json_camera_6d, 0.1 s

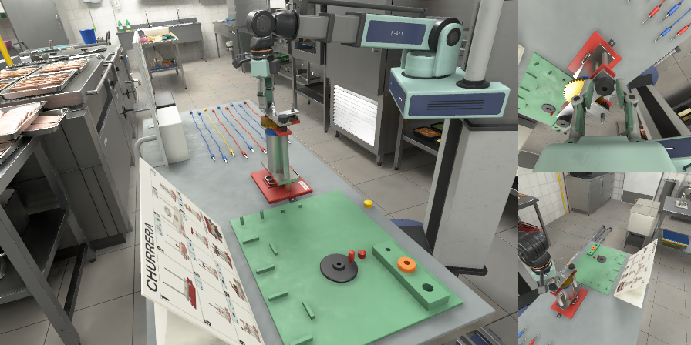R 23 -226 1010, 9 87 49, 43 -48 76, 39. Base. Camera 568, -9 -87 -49
{"arm": {"position": [0.023, -0.226, 1.010], "rotation": [-0.896, -0.142, 0.422, 0.435, -0.476, 0.764], "gripper": 0.039}, "base": [0.000, 0.000, 0.000]}

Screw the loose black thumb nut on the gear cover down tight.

{"arm": {"position": [0.023, -0.226, 1.010], "rotation": [-0.980, 0.165, -0.108, -0.174, -0.468, 0.866], "gripper": 0.039}, "base": [0.000, 0.000, 0.000]}
